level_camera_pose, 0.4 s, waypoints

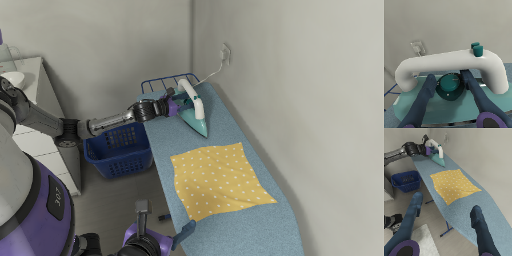R -55 573 312, 27 52 81, 93 8 -36, 100. L -8 695 905, 81 16 57, 57 0 -82, 51. Camera 1667, 0 69 73, 100 0 0
R486643328527552581593508464100 L498674476581516557557500418051

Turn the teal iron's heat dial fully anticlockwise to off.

R487644329 L497674476582516555555500417052
